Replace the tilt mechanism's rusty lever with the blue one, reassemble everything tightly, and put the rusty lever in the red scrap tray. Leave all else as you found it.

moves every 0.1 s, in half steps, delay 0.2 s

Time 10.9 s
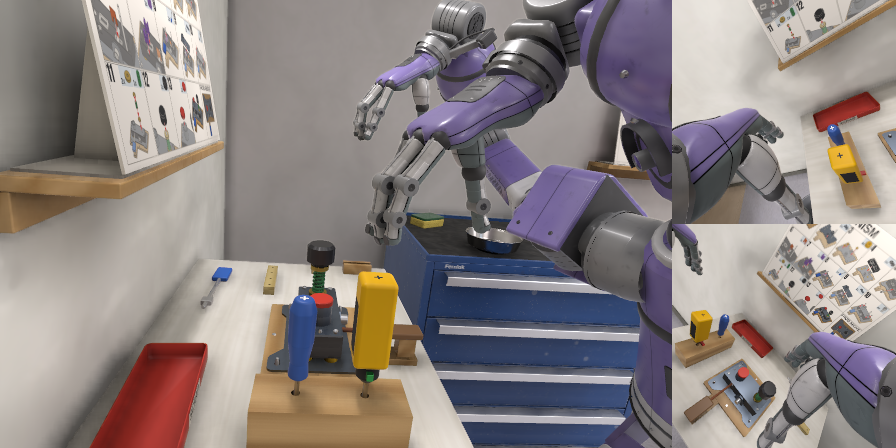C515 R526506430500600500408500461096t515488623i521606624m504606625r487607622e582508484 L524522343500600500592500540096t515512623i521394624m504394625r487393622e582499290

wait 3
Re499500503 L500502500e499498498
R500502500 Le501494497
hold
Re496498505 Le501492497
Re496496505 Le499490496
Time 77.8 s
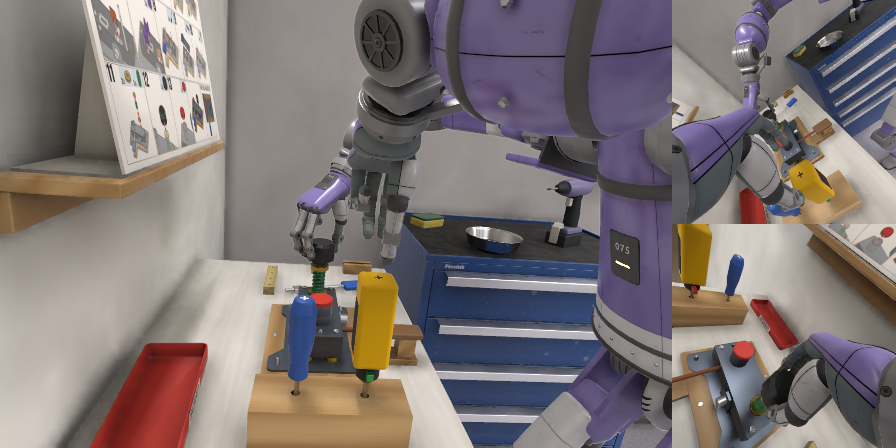C515 R498560430501600500428501431044t515517624i524575625m506576625r490542556e557493505 L515532360500600500506500400066t515494624i524413625m506413625r490460566e563489282

R497498502500424500500e475516483
R498498501500420500500e470530479
R498498501498408501500
R498498501498394501500
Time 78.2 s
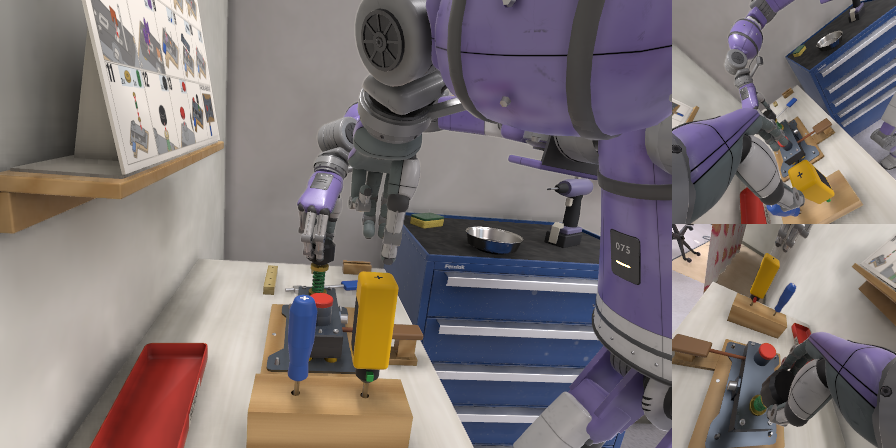C515 R498560430500600501474501403044t516517624i524575625m506576625r490542556e554494504 L515532359500600500506500400066t515494624i524413625m506413625r490460566e563489282

R497498499499388498500
R497498499499390498500t498516497i499491499m500491498r500501500e428508425
R499496498500422500500t499506499i500496499m500496499
R499496498500464500500t500499500i500501500m500501500r500499500
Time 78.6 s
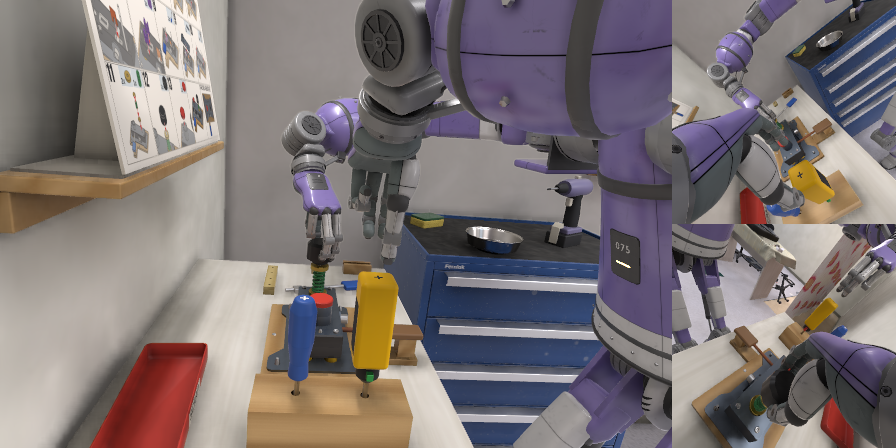C515 R498560430500600500547500412044t516517624i524576625m506576625r490542556e543499494 L515532360500600500506500400066t515494624i524413625m506413625r490460566e563489282

R499498498500494500500t500499500i500501500m500501500r500499500
R499498498500512500500t500499500i500502500m500502500
R500498500502550499500t499498500i500502500m500502500
R500500500502588499500t499498500i499502500m500502500e551492557
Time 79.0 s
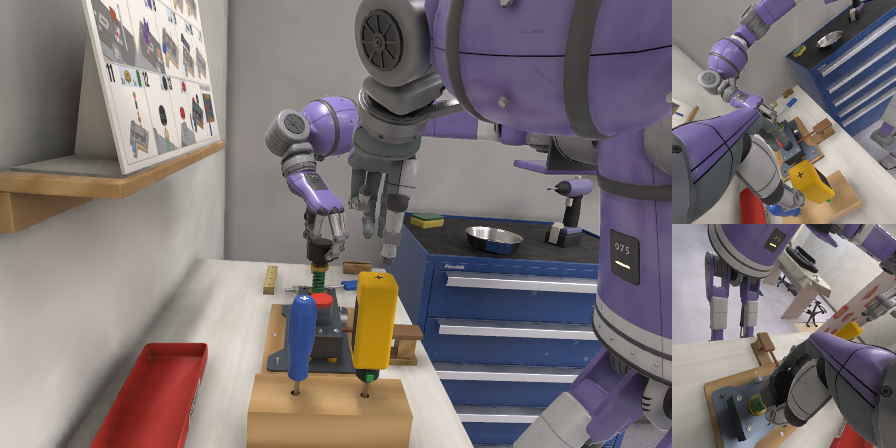C515 R498560430500600499566500425048t517515624i524578625m507578625r490542556e536499487 L515532360500600500506500400066t515494624i524413625m506413625r490460566e563489282

R501500502500608500500m500501500
R501500502500614500500t500499500r500500501
R501500502499602498500r500499504
R500500500498592501500r500499505e550486537
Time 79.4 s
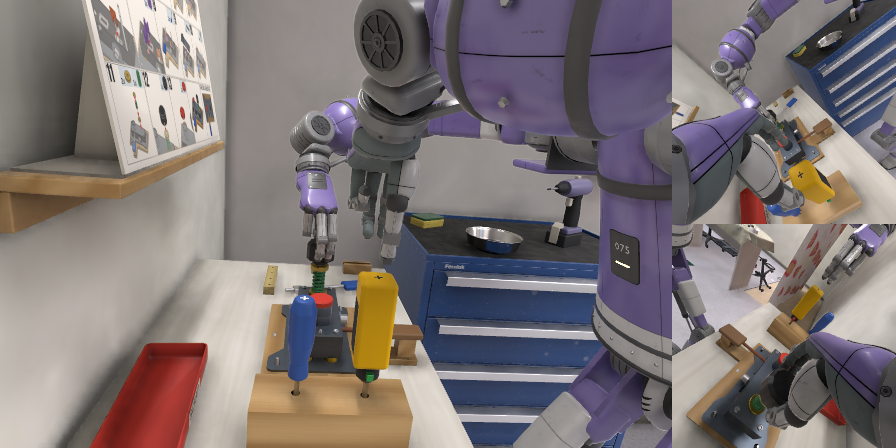C515 R497560430500600501511501401052t516513624i523580625m507580625r490542556e546498497 L515532360500600500506500400066t515494624i524413625m506413625r490460566e563489282

R502500499498582501500r500499506
R502498499498582501500t499500500r500499505
R502500499499578498500
R500500500500580500500r500500502
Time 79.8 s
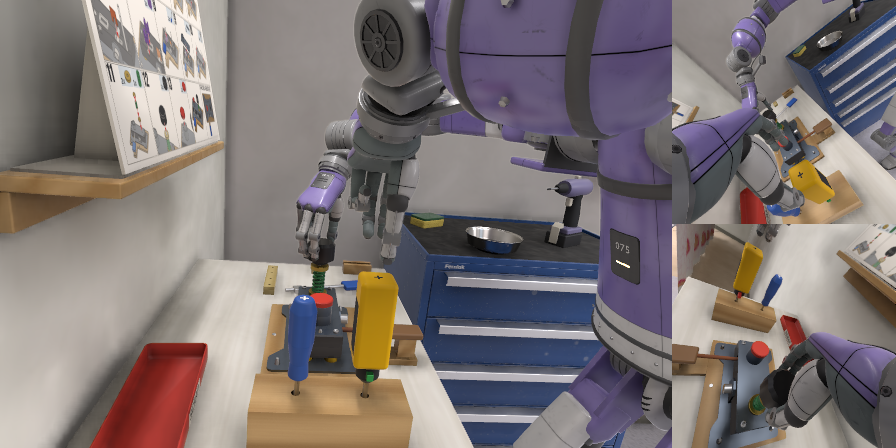C515 R498560430500600500447500415052t516513624i523580625m507580625r490540562e556496505 L515532360500600500506500400066t515494624i524413625m506413625r490460566e563489282

R498500501500584500500r500500502
R497500499500590500500
R497498499500598500500
R497500499501608502500e431506449
